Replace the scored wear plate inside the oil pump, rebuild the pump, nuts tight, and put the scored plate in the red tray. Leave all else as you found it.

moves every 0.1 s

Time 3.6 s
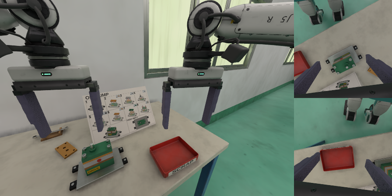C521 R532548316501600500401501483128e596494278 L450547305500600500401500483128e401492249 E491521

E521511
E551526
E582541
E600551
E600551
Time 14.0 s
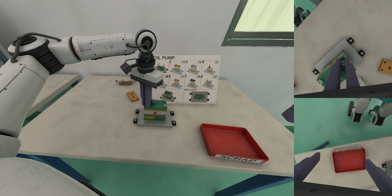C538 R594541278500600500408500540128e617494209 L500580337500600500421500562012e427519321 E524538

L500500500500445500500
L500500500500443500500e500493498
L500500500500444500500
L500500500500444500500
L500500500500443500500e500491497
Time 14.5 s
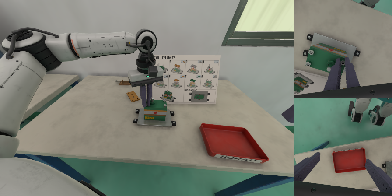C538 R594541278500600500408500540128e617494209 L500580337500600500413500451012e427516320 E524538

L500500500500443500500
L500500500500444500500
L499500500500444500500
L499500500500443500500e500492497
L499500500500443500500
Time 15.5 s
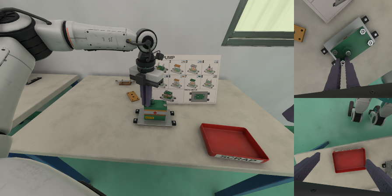C538 R594541278500600500408500540128e617493209 L500579337500600500587500451012e427507317 E524538

hold
hold
hold
L499500499500476500500
L500500499500452500500e502490496
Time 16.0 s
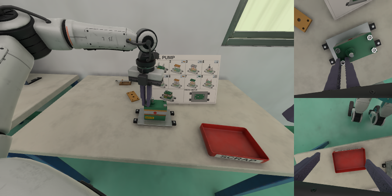C538 R594541278500600500408500540128e617493209 L500579337500600500595500468012e428506316 E524538

L500500499500444500500
L500500499500443500500
L500500499500444500500e503489495
L500500499500444500500
L500500499500443500500
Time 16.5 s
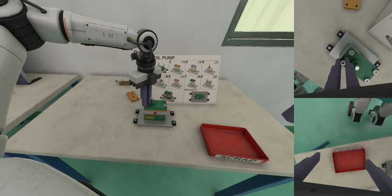C538 R594541278500600500408500540128e617494209 L500579337500600500565500576012e429501314 E524538

L500500499500447500510e504488493
L500500499500468500505
L500500500500489500500
hold
L500499500500503500500
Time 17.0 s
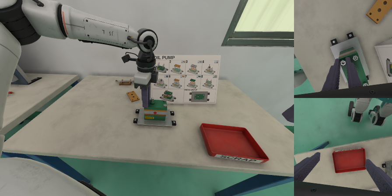C538 R594541278500600500408500540128e617494209 L500579337500600500530500595017e431497312 E524538

L500494500500512500500
L500490500500524500504
L500493500500539500500
L500498500500551500500
L500500500500555500500
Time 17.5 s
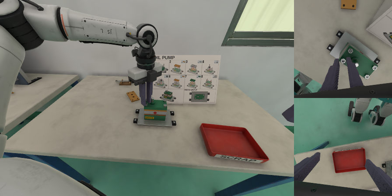C538 R594541278500600500408500540128e617493209 L500576337500600500583500555021e429500313 E524538

L500500500500556500500e498508504
L500500500500556500500
L500499501500556500500
L500500500500556500500
L500500500500556500500
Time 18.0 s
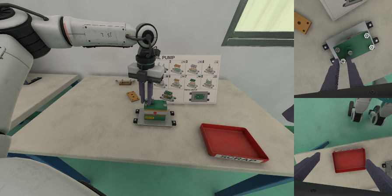C538 R594541278500600500408500540128e617493209 L500576337500600500593500462021e428506316 E524538

L500501500500557500500e499507503
L500501500500556500500
L500500500500556500500
L500500500500556500500
L500500500500556500500e500507503
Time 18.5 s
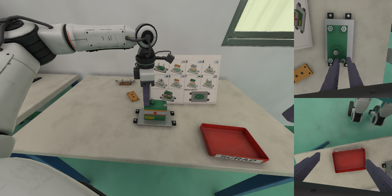C538 R594541278500600500408500540128e617494209 L500576337500600500499500400021e427511318 E524538

L500500500500556500500
L501500500500556500500
L500500500500556500500e500506502
L500500500500557500500
L500500500500557500500
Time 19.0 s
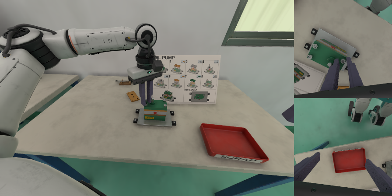C538 R594541278500600500408500540128e617494209 L500576337500600500411500454021e427515320 E524538

L499500500500556501500e501505502
L500500500500556500500
L501500500500556500500
L500502500500554500500e500504501
L500506500500546500500
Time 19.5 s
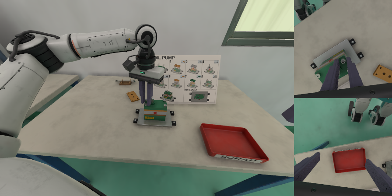C538 R594541278500600500408500540128e617494209 L500577337500600500416500554021e427518321 E524538

L500510500501536500479
L500507500500520500500
L499502500500506500500
L500500500
hold
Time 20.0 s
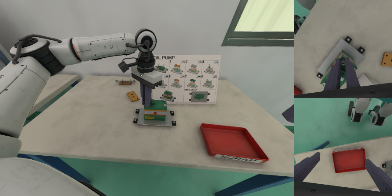C538 R594541278500600500408500540128e617494209 L500579337500600500432500574012e427520321 E524538

hold
L500500500500496500500
L500500500500476500500
L500500500500454500500
L500500500500445500500e501492498
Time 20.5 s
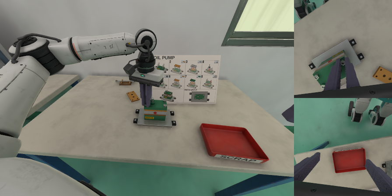C538 R594541278500600500408500540128e617494209 L500579337500600500410500544012e427520321 E524538

L500500500500444500500
L500500500499444500500
L500500500499443500500
L500500500500443500500e500493498
L500500500500443500500
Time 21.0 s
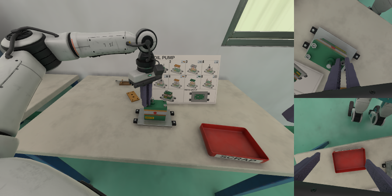C538 R594541278500600500408500540128e617494209 L500579337500600500426500433012e427516320 E524538

L499500500500444500500
L499500500500444500500e500492497
L499500500500443500500
L499500500500443500500
L499500500500444500500e500492497
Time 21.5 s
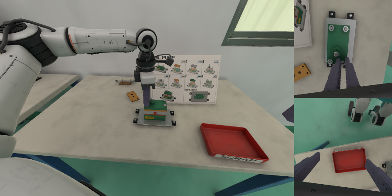C538 R594541278500600500408500540128e617493209 L500579337500600500525500403012e427512319 E524538

L499500500500444500500
L499500499500443500500
L499500499500443500500e501490496
L499500499500443500500
L499500499500444500500
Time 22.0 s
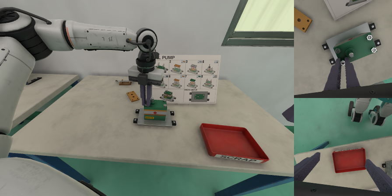C538 R594541278500600500408500540128e617493209 L500579337500600500598500478012e427507317 E524538

L500500499500444500500
L500500499500443500500e502489495
L500500499500443500500
L500500499500444500500
L500500499500444499500e503488494
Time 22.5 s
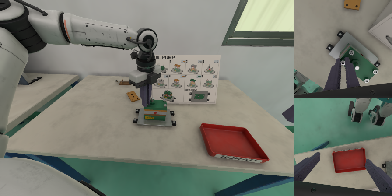C538 R594541278500600500408500540128e617493209 L500579337500600500573500569012e429502314 E524538

L500500499500447500510
L500500499500468500505
L500500499500489500500
hold
hold
hold
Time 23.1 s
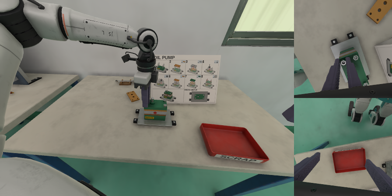C538 R594541278500600500408500540128e617493209 L500579337499600500529500596017e430499313 E524538

L500499501500503499500
L500495501500512500500
L500491500500524500504
L500493500500539500500
L500498500500550500500
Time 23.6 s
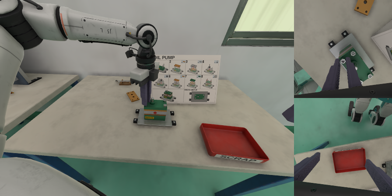C538 R594541278500600500408500540128e617493209 L500576337500600500562500578021e429500314 E524538

L500500500500555500500e498509505
L500500500500556500500
L500500500500556500500
L500501500500556500500
L501500500500557500500e499507503
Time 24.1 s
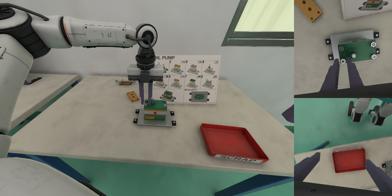C538 R594541278500600500408500540128e617494209 L500576337500600500600500494021e427507316 E524538

L500500500500557500500
L500500500500556500500
L500500500500556500500
L500500500500556500500e499506502
L500500500500556500500
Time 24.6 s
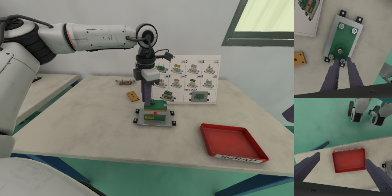C538 R594541278500600500408500540128e617494209 L500576337500600500531500405021e427511318 E524538

L500500500500556500500
L500501500500552500500
L500501500500532500500
L500500500500511500500
hold
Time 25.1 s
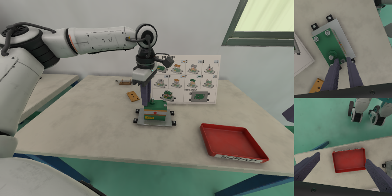C538 R594541278500600500408500540128e617493209 L500576337500600500460500408021e427514319 E524538

hold
L500500500500524500500e500500500
L500500500500548500500
L500500500500555500500
L500500500500556500500
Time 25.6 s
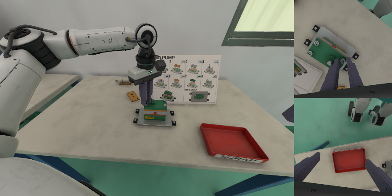C538 R594541278500600500408500540128e617493209 L500576337500600500417500445021e427516320 E524538

L500500500500556500500e501505502
L500500500500556500500
L500500500500556500500
L500501500500555500500e501504501
L499506500500547500500
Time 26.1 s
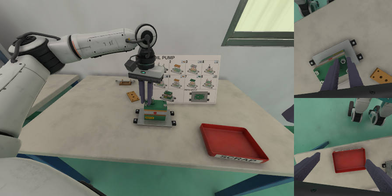C538 R594541278500600500408500540128e617494209 L500576337500600500412500547021e427519321 E524538

L500509500500535500479
L500507500500519500500
L500502500501506500500
L500500500501501500500
hold
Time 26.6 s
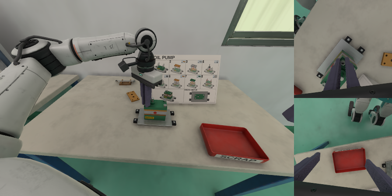C538 R594541278500600500408500540128e617493209 L500579337500600500432500574012e427521321 E524538

hold
L500500500500496500500
L500500500500476500500
L500500500500454500500
L500500500500445500500e500492498
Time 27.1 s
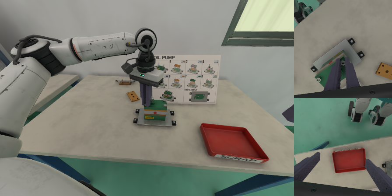C538 R594541278500600500408500540128e617493209 L500579337500600500410500544012e427520321 E524538

L500500500499444500500
L500500500499443500500
L500500500500443500500
L500500500500443500500e499493498
L499500500500444500500
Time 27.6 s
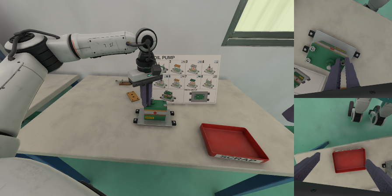C538 R594541278500600500408500540128e617493209 L500579337500600500419500441012e427517320 E524538

L499500500500444500500
L499500500500443500500e500492497
L499500500500443500500
L499500500500443500500
L499500500500444500500e500491497
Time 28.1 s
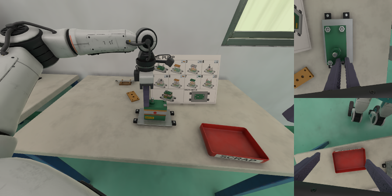C538 R594541278500600500408500540128e617493209 L500579337500600500504500400012e427513319 E524538

L499500500500444500500
L499500499500443500500
L499500499500443500500
L499500499500444500500e501490496
L499500499500444500500
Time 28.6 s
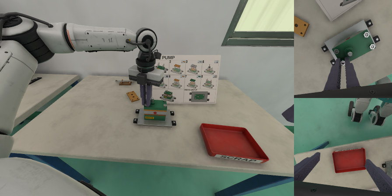C538 R594541278500600500408500540128e617493209 L500579337500600500595500467012e427508317 E524538

L500500499500443500500
L500500499499443500500
L500500499499444500500e502489495
L500500499500444500500
L500500499500443500500
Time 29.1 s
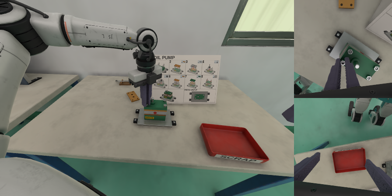C538 R594541278500600500408500540128e617493209 L500579337500600500580500561012e429503315 E524538

L500500499500447500510
L500500499500468500505
hold
L500500500500499500500
hold
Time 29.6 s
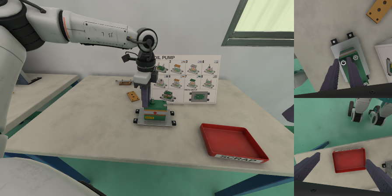C538 R594541278500600500408500540128e617493209 L500579337500600500530500595020e429501314 E524538

hold
L500499500500502500500
L500495500500512500500
L500491500500524500504
L500494500500538500500e498503502
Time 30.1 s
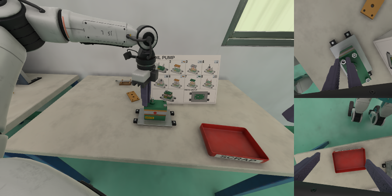C538 R594541278500600500408500540128e617493209 L500577337500600500542500591017e429501314 E524538

L500499500500550500500e498506503
L500500500500555500500
L500500500500556500500
L500500501500557500500
L500500500500557500500
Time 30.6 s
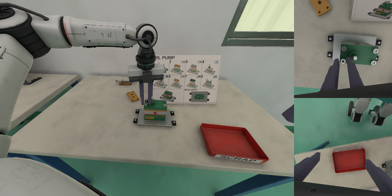C538 R594541278500600500408500540128e617494209 L500576337500600500600500504021e428506316 E524538

L500500500500556500500e499507503
L500500500500556500500
L500500500500556500500
L500501500500556500500
L500501500500556500500e499506502
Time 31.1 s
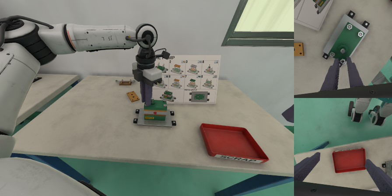C538 R594541278500600500408500540128e617494209 L500576337500600500560500420021e427512318 E524538

L500500500500556500500
L500499500500556500500
L500500500500556500500
L500500500500556500500e500505502
L500500500500556500500
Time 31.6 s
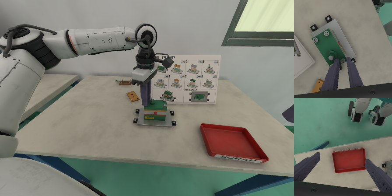C538 R594541278500600500408500540128e617494209 L500576337500600500448500415021e427515320 E524538

L500500500500556500500
L500501500500556500500
L500500500500557500500e501504501
L500500500500557501500
L500499500500556500500
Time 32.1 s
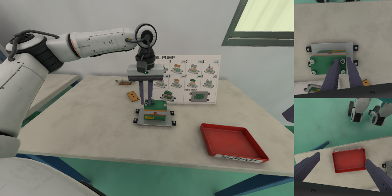C538 R594541278500600500408500540128e617493209 L500576337500600500400500507021e427518321 E524538

L500501500500554500500
L500506500500546500500e499504501
L500509500500536500479
L500506500500520500500
L500502500
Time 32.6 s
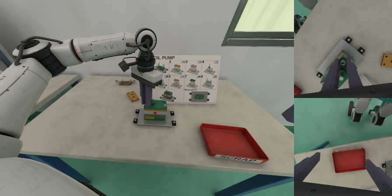C538 R594541278500600500408500540128e617494209 L500579337500600499431500572019e427522321 E524538

hold
L500500500501500500500
hold
hold
L500500500500475500500
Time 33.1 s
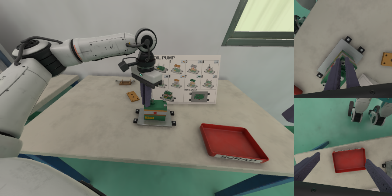C538 R594541278500600500408500540128e617494209 L500579337500600500432500574012e427521321 E524538

L500500500500451500500
L500500500499444500500
L500500500499444500500e500493498
L500500500500444500500
L500500500500443500500
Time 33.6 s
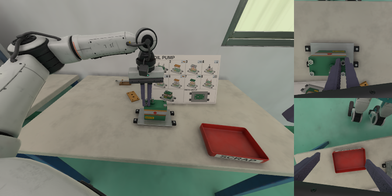C538 R594541278500600500408500540128e617494209 L500579337500600500402500481012e427519321 E524538

L500500500500443500500
L499500500500444500500e499493498
L499500500500444500500
L499500500500443500500
L499500500500443500500e499492497
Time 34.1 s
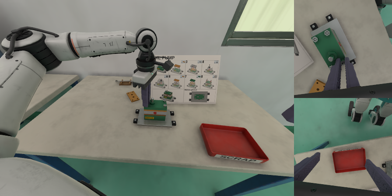C538 R594541278500600500408500540128e617494209 L500579337500600500472500404012e427516320 E524538

L499500500500443500500
L499500500500444500500
L499500500500444500500
L499500499500443500500e501491497
L499500499500443500500
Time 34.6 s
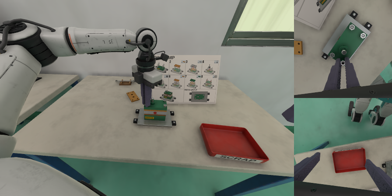C538 R594541278500600500408500540128e617493209 L500579337500600500564500423012e427511318 E524538

L499500499500444500500
L499500499500444500500e502490496
L500500499500443500500
L500500499499443500500
L500500499499444500500
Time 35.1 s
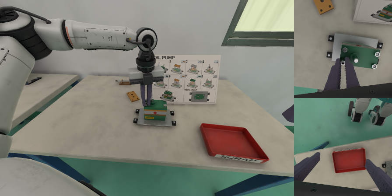C538 R594541278500600500408500540128e617493209 L500579337500600501598500522012e428507316 E524538

L500500499500444500500
L500500499500444500500e503488495
L500500499500447500510
L500500499500467500505
hold
